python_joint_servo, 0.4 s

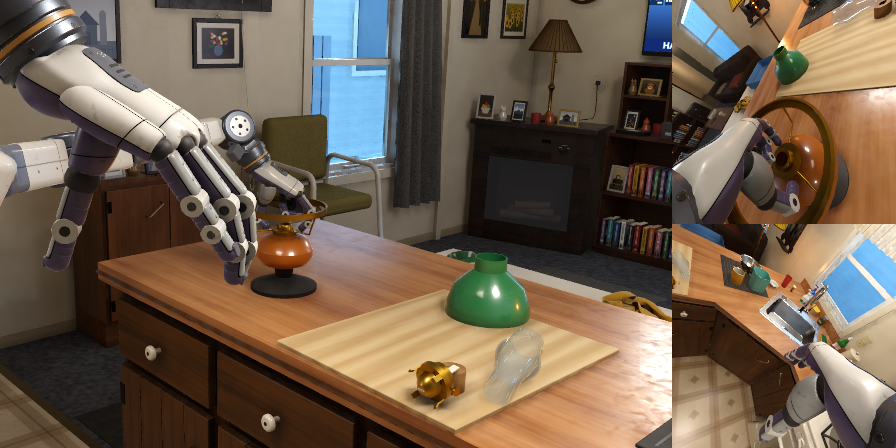R joints 2 124 27 110 112 -69 34, 459 -335 1294, 0 0 -100, 100 0 0, 96, tips 15 -12 123, 21 106 124, 4 106 125, -13 107 122, -28 104 102. L joints 62 79 -50 51 99 -66 -38, 511 718 1033, 0 2 -100, -100 6 0, 38, tips 15 -11 113, 15 -83 114, 6 -44 72, -10 -41 64, -22 -40 56. Torso joints 720. Base. Camera 566 -842 1449, 3 97 -25, 100 -2 3
right.servo_j([0.028, 2.158, 0.468, 1.924, 1.955, -1.208, 0.593])
right.gripper.move(0.096)
right.move_thumb(0.015, -0.012, 0.123)
right.move_index(0.021, 0.106, 0.124)
right.move_middle(0.004, 0.106, 0.125)
right.move_ring(-0.013, 0.107, 0.122)
right.move_little(-0.028, 0.104, 0.102)
left.servo_j([1.089, 1.384, -0.872, 0.889, 1.726, -1.153, -0.660])
left.gripper.move(0.038)
left.move_thumb(0.015, -0.011, 0.113)
left.move_index(0.015, -0.083, 0.114)
left.move_middle(0.006, -0.044, 0.072)
left.move_ring(-0.010, -0.041, 0.064)
left.move_little(-0.022, -0.040, 0.056)
torso.move(0.720)
base.move(0.000, 0.000, 0.000)

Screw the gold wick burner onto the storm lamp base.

right.servo_j([0.028, 2.156, 0.467, 1.926, 1.954, -1.208, 0.593])
left.servo_j([0.930, 1.338, -0.560, 0.890, 1.578, -1.240, -0.645])
left.gripper.move(0.044)
left.move_thumb(0.015, -0.006, 0.121)
left.move_index(0.015, -0.092, 0.125)
left.move_middle(0.006, -0.043, 0.074)
left.move_ring(-0.010, -0.041, 0.065)
left.move_little(-0.022, -0.040, 0.059)
